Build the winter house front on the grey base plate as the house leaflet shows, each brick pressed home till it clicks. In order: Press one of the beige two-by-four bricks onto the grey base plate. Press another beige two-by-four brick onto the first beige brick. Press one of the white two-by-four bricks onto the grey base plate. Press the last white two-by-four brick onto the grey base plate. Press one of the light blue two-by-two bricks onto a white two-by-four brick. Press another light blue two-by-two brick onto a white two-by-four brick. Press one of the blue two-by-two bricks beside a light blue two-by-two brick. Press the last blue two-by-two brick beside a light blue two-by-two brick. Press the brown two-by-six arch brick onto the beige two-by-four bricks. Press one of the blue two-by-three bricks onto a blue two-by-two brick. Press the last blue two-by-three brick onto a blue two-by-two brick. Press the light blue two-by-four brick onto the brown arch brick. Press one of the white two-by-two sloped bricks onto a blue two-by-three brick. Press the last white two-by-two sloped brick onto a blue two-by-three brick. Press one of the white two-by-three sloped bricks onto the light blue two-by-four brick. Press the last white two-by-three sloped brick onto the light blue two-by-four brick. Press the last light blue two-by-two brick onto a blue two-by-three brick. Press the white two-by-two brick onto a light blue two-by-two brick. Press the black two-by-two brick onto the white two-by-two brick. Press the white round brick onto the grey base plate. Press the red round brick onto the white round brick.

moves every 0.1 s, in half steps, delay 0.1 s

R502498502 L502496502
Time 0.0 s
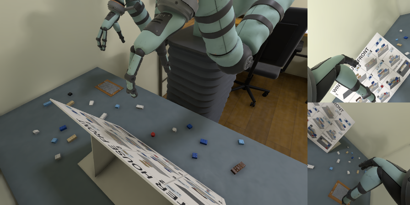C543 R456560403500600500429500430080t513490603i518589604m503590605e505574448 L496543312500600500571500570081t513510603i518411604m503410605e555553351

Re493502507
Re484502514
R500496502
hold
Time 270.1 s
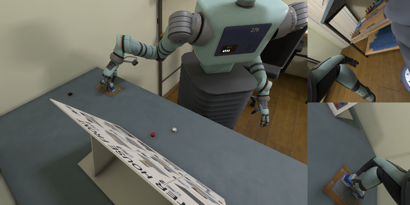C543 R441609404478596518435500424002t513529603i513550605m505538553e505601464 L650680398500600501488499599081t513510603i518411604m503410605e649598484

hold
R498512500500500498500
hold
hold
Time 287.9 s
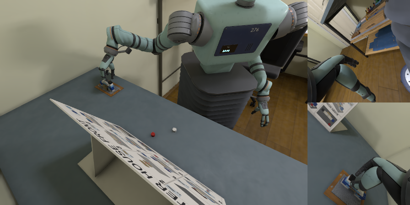C543 R441603405500600500435500424007t513525605i513553606m505536561e500592469 L650680398500600501488499599081t513510603i518411604m503410605e649598484

Rt499506500i500494500
Rt500505500i501494500
Rt500506500i501493500
Rt501506499
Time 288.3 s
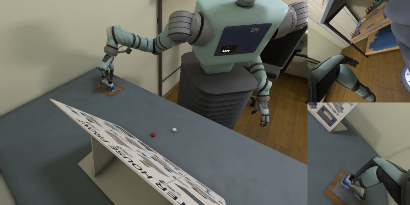C543 R441603405500600500435500424000t513531605i514546606m505536562e500592469 L650680398500600501488499599081t513510603i518411604m503410605e649598484

Rt500502499
R500500500t500507498i501492498m500500499
R500502500t501506498i501495498m501500498
R500508500t501506499m501500497
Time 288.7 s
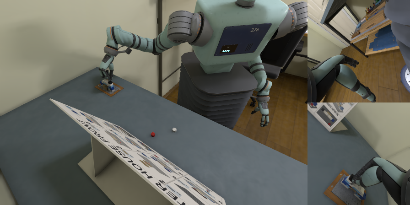C543 R441604405500600500435500424000t512534605i514542605m505536561e501592469 L650680398500600501488499599081t513510603i518411604m503410605e649598484

R500512498
R500516500t501507498i501494498m500500498
R498522500m500500498
R498522498m500500498
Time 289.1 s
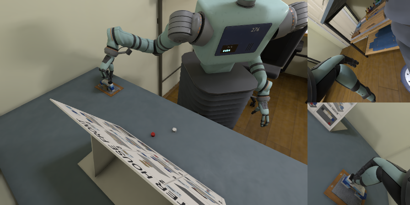C543 R441604405500600499435499424000t513534605i514542605m506536559e501593469 L650680398500600501488499599081t513510603i518411604m503410605e649598484

Rm500500498
hold
Rm500501498
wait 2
R500516498
R500508498e503510495
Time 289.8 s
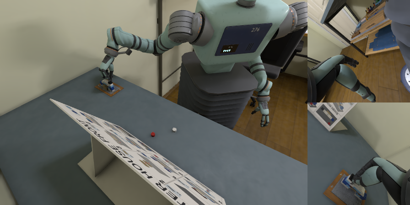C543 R441604405499600499435499424000t512533605i515541605m506537555e501594468 L650680398500600501488499599081t513510603i518411604m503410605e649598483

R502498498
R504490497
R502488500
R502490500
